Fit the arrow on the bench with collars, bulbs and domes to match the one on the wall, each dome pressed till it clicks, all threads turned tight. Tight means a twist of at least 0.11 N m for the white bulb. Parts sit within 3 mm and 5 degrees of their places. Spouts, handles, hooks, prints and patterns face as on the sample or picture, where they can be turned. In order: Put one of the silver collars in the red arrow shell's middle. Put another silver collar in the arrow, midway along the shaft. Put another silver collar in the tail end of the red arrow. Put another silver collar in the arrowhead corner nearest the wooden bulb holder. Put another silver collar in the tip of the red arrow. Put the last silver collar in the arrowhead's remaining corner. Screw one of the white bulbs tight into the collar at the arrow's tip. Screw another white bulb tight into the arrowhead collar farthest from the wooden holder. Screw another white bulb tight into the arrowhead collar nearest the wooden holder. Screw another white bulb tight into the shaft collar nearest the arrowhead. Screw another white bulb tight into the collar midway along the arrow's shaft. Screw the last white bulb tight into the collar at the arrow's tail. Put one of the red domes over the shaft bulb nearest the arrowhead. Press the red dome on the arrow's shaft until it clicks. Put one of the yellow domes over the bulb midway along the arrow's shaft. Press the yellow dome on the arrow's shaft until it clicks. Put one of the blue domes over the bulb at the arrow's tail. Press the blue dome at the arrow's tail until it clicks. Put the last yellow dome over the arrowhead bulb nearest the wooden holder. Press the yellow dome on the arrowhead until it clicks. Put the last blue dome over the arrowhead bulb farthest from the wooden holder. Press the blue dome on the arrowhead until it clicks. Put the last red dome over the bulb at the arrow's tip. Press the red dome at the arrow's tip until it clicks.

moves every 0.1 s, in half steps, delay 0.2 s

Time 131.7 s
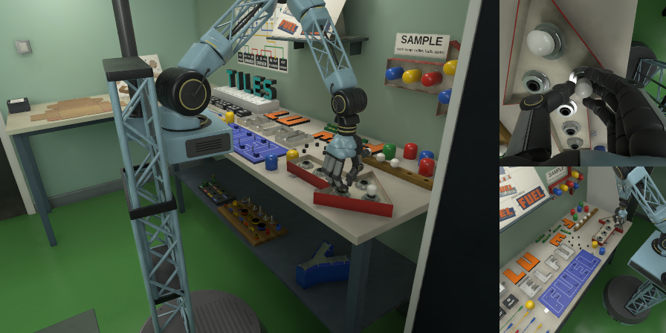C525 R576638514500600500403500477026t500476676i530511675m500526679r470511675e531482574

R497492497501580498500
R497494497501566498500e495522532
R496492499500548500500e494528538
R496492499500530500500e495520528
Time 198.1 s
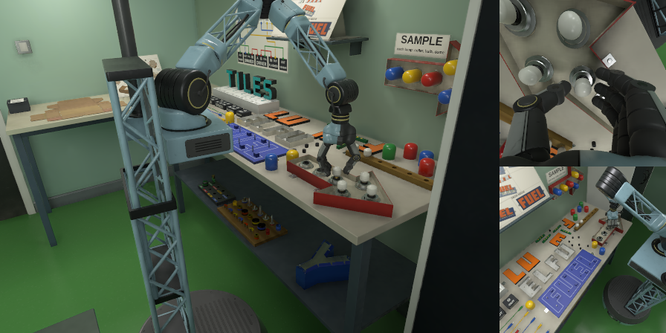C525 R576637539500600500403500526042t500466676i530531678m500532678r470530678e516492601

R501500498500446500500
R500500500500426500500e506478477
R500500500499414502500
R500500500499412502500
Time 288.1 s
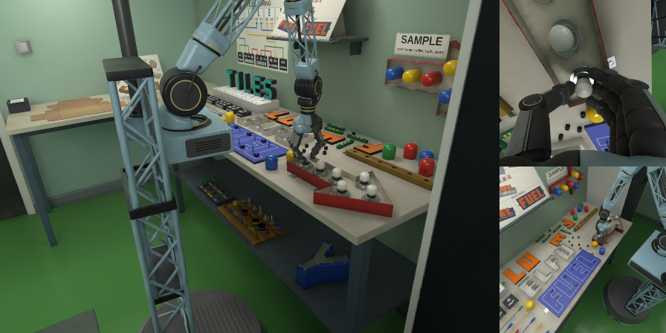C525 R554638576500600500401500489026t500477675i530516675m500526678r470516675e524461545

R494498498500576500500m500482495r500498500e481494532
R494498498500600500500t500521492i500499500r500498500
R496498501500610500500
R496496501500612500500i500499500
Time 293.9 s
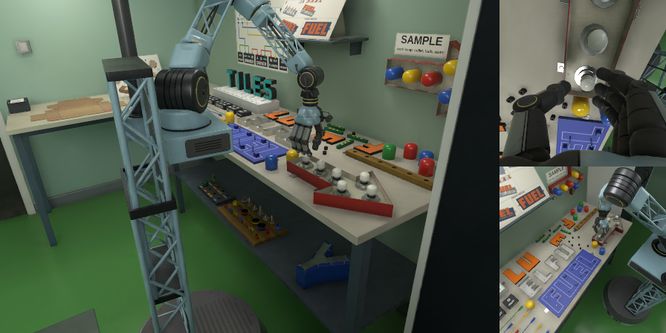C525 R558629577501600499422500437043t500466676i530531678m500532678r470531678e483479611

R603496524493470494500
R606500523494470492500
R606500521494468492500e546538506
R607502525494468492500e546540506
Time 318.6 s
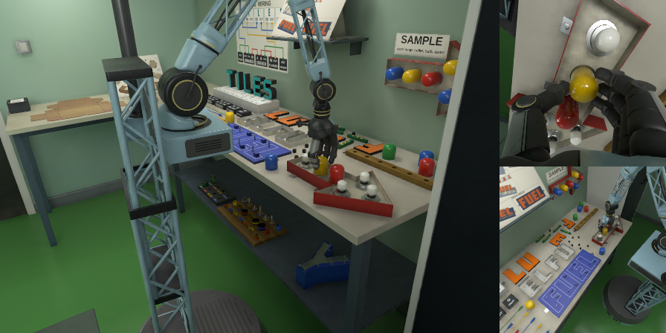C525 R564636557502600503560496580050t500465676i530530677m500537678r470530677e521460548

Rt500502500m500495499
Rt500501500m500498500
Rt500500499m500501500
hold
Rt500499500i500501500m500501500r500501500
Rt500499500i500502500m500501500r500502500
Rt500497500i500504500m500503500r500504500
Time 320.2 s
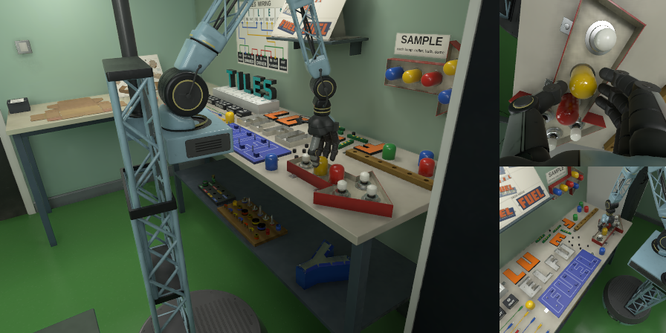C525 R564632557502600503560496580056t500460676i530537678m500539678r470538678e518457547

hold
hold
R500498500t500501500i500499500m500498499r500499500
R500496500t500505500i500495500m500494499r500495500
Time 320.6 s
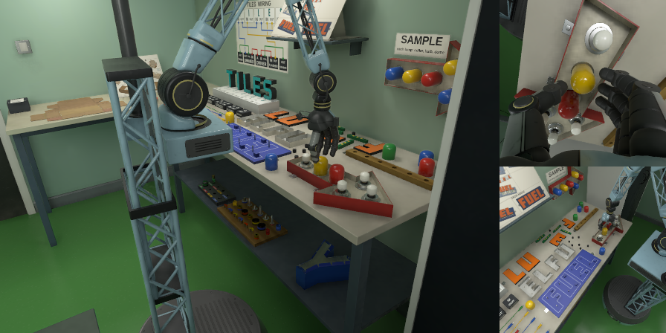C525 R564629557502600503560496580056t500460676i530537678m500539678r470538678e515455547

R500496500t500508500i500492500m500491500r500492500
Rt500511500i500490500m500489500r500489500
Rt500512500i500489500m500489500r500489500
Rt500512500i500489500m500489500r500489500
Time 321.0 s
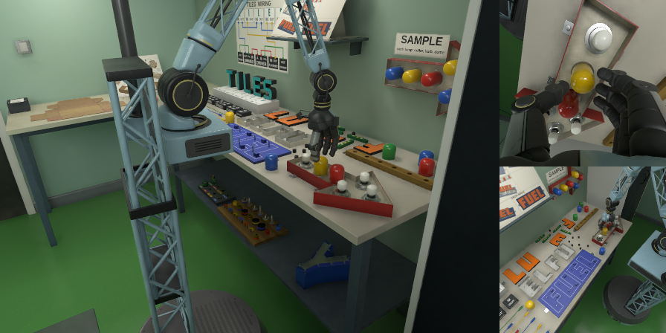C525 R564629557502600503560496580045t500465676i530532678m500532678r470532678e515455547

Rt500503499i500499500m500498500r500499500
Rt500513496i500494498m500493498r500494498
Rt500502500i500498500m500498500r500498500
R500502500t500502500i500499500m500499500r500499500
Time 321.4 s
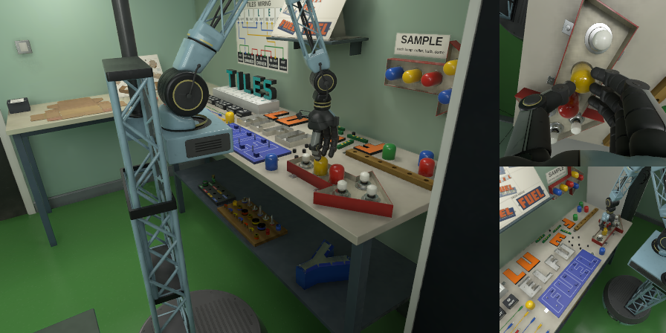C525 R564629557502600503560496580023t500476675i530523677m500522678r470523677e515455547

R500504500t500510497i500494499m500494499r500494499
R500506500t500522490i500488496m500488496r500488496
R498512499t500522490i500488496m500488496r500487496
R499518498t500514494i500493498m500490497r500493498
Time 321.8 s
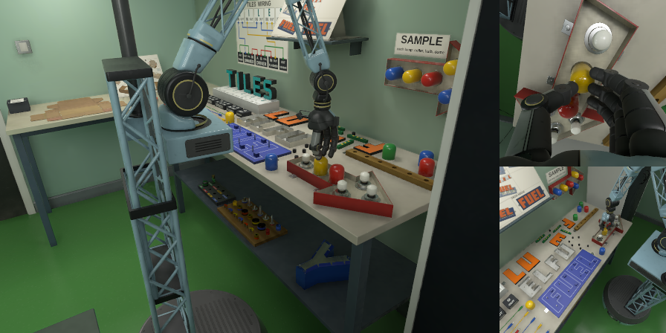C525 R565629557503600503560496580014t500482674i530518677m500519677r470518677e515455547

R497522497t500485508i500508504m500504503r500508504
R495526495m500506504
R495532495t500483507m500507505
R495536495t500479509m500508506
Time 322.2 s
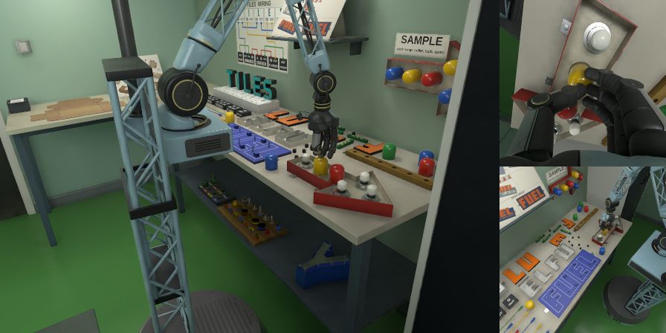C525 R565630558504600504560495580000t500495669i530516677m500515674r470516677e516456547

R495538495t500476510m500509507
Rt500473511m500510508
Rt500470511m500512508
Rt500467512m500514509
R494536492t500463512i500501500m500516509r500501500
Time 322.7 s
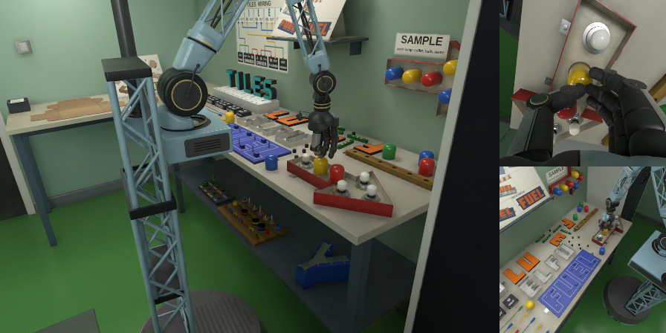C525 R565630558504600504560494580000t500493669i530519678m500514674r470519678e516456546

R494528492t500457511i500505500m500523509r500505500
R494520492t500450509i500508500m500529508r500508500
R494512492t500444507i500510500m500524502r500510500
R490502491t500441504i500511500m500506496r500511500e497500512
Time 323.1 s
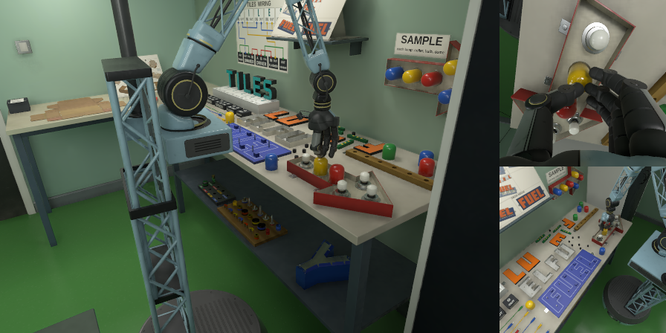C525 R565629558503600504560495580015t500489671i530521678m500526682r470521678e515455546

R492498500t500478499i500512500m500501495r500512500
R485492510t500507498i500512500m500501497r500512500
R466496526t500517499i500510500m500505499r500510500
R448496538t500514499m500504499
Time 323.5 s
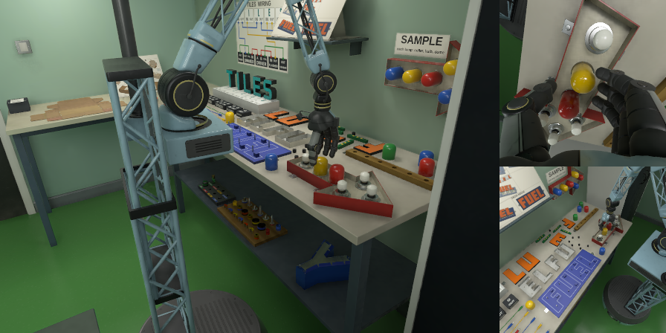C525 R564629557502600503561496579078t500437677i530532678m500538680r470532678e515455548

R429498549
R416500556i500502500
R411500559m500501500
R413500561
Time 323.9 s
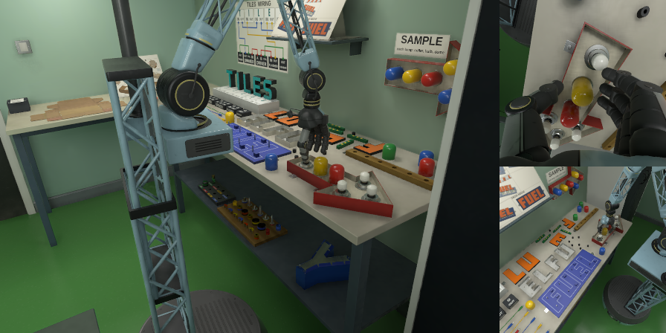C525 R551629566502600503560496580065t500454676i530542678m500542678r470542678e507452554

R413500561
R413502559
R419504554
R429508547
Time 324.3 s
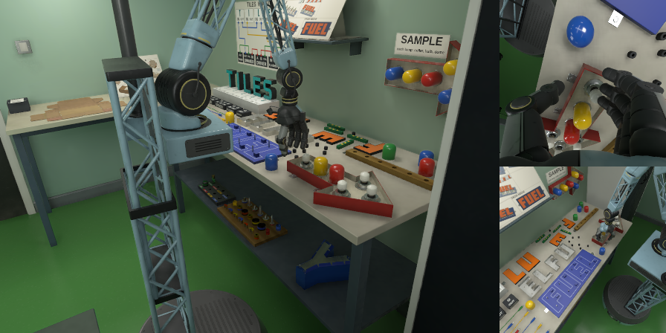C525 R535629577503600503560496580065t500454676i530543678m500543678r470542678e499450561

R449512536
R469514523
R487512509
R496508501
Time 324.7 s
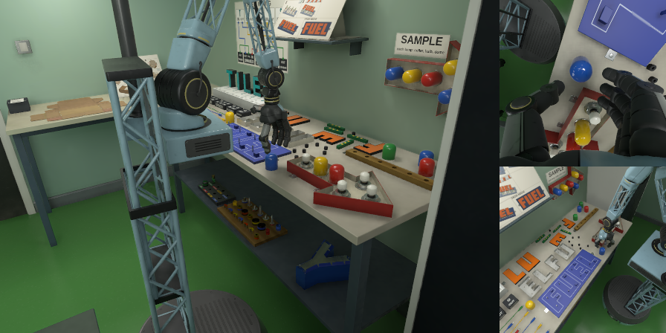C525 R520630587503600502561496580065t500454676i530543678m500543678r470542678e491450568

R500506500
R500504500
hold
hold
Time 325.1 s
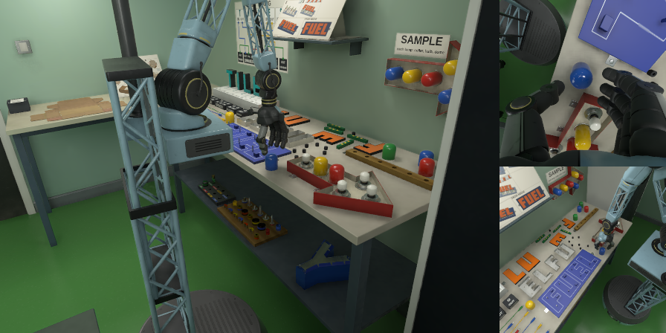C525 R518632588502600503560496580065t500454676i530543678m500543678r470542678e492451570

hold
R499520498
R499540498
R501546498
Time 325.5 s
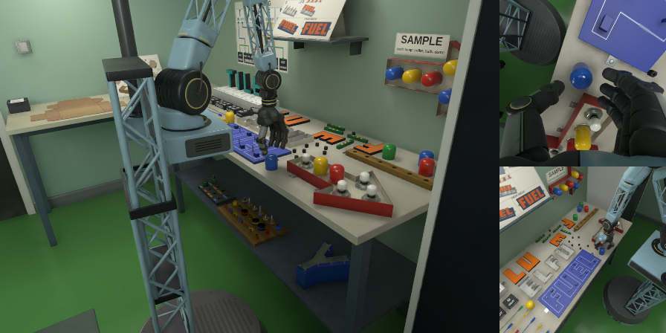C525 R518634588502600503560496580065t500454676i530543678m500543678r470542678e494452570

R501538498
R499530498
R498522499
R500512500
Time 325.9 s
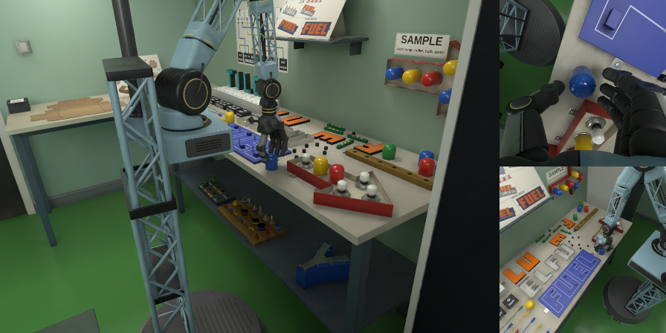C525 R518642588502600503560497580065t500454676i530543678m500543678r470542678e503459574

hold
hold
Rt500502500i500498500m500498500r500498500
Rt500505500i500495500m500495500r500495500
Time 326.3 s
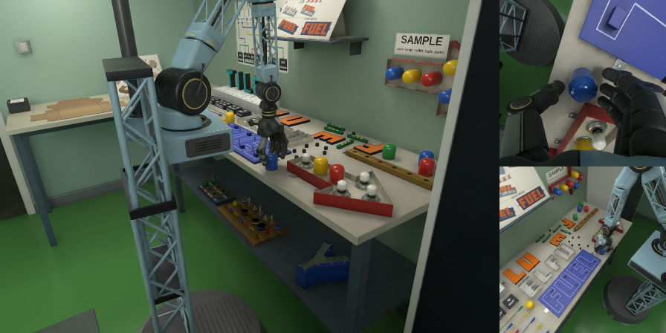C525 R518644588502600503560496580065t500454676i530543678m500543678r470542678e505460574

Rt500509500
Rt500505500i500495500m500495500r500495500
Rt500505500i500495500m500495500r500494500
Rt500505500i500495500m500495500
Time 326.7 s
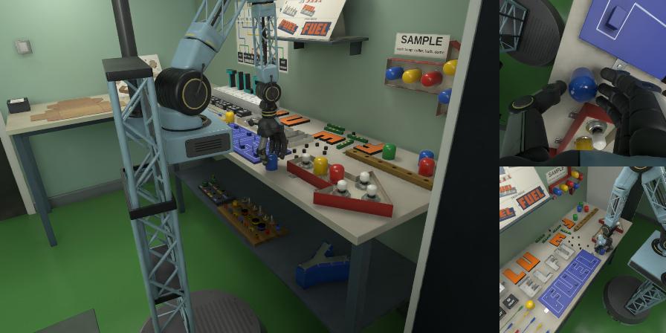C525 R518644588502600503560496580056t500459676i530539678m500539678r470538678e505460574

Rt500507498i500497499m500497499r500497499
Rt500516496i500494498m500493498r500494498
Rt500522493i500491497m500488497r500491497
R500492500t500517495i500493498r500493498
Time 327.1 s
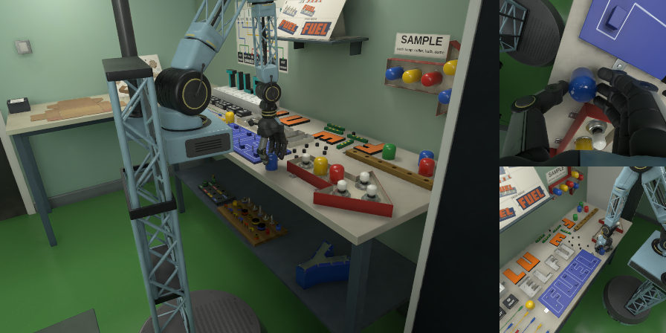C525 R518644588502600503560496580050t500464675i530533677m500538678r470532678e505460574

R500478500t500513497i500495500r500495500
R502458499t500508499i500499501m500486498r500497500
R507440498t500506499i500501501m500487498r500499500
R521426491t500504500i500503501m500489499r500502501
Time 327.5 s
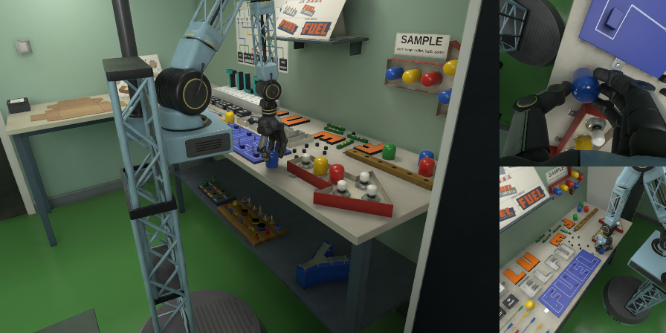C525 R518641588502600503560496580049t500469674i530526676m500540678r470527677e503458573

R539422486t500502500i500504501m500490499r500503501e434454459
R562430478t500501500i500504501m500491499r500504501e455466461
R578444474t500501500i500504501m500492499
R591462469t500501500m500493499
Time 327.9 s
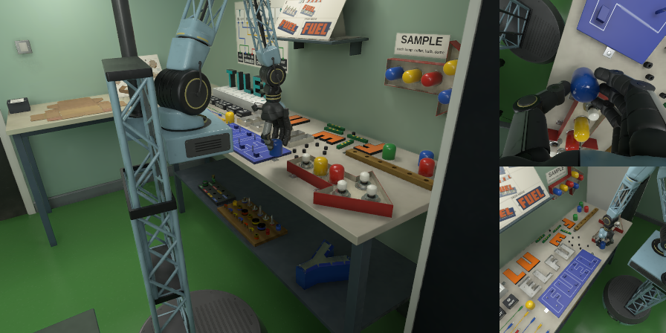C525 R524625586502600503560496580050t500466676i530529677m500539679r470529677e490448566

R594480468t500501500m500494499r500502500
R587494470i500502500
R576502473t500501499m500495499
R553504479
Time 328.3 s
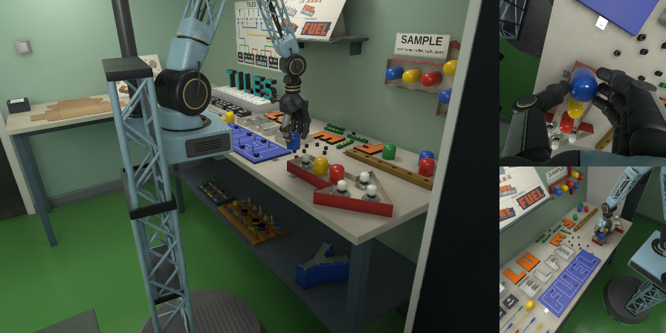C525 R545618579502600503560496580051t500464676i530532678m500538679r470532678e493447558

R532506488t500503499i500499500m500493499r500499500
R516506496t500506499i500498500m500492499r500498500
R504508499t500510498i500496499m500491498r500496499
R498506499t500511498i500496499m500491498
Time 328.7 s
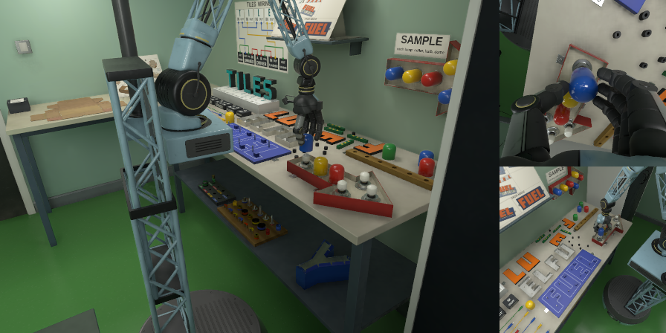C525 R553619576502600503560497580050t500464676i530532678m500537678r470531678e498449558

R498504499t500509498m500492498
Rt500506499i500499500m500492499r500500501
Rt500503500i500502501m500492499r500501501
Rt500502500m500493499r500502501
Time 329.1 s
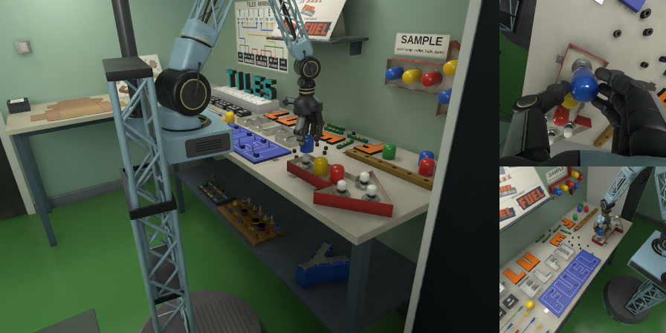C525 R553620576502600503560496580049t500466676i530529677m500538678r470529677e499450558

Ri500503500r500502500
Rt500502499i500502500m500494499
Rr500502500
R500504500t500501499i500501500m500495499
R498522499t500502499m500494499
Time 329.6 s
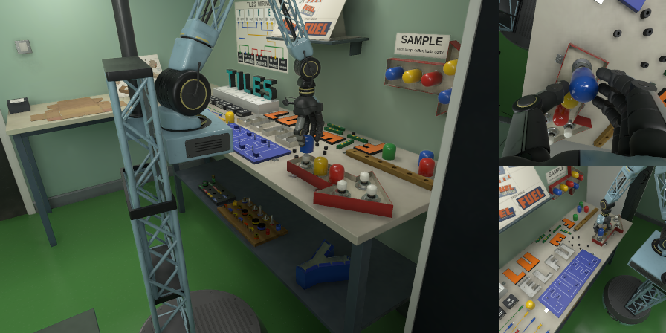C525 R553620576502600503560496580050t500464676i530532678m500538679r470531678e499450558

R496544499t500505499i500499500m500492499r500499500
R498550499t500508499i500497500m500491499r500497500
R500544500t500510498i500496499m500491498r500496499
R500534500t500509498i500498499
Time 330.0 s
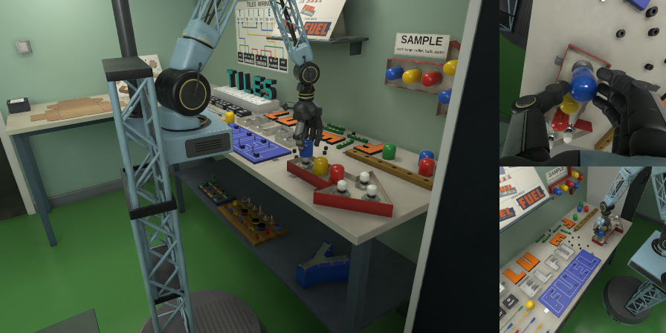C525 R553627576502600503560497580050t500464676i530532678m500537678r470531678e503452559

R500526500t500506499m500492499r500499500
R501516498t500504499i500502500m500493498r500501500
R502510499t500503500i500502501m500493499r500502501
R501510498t500502500i500502501
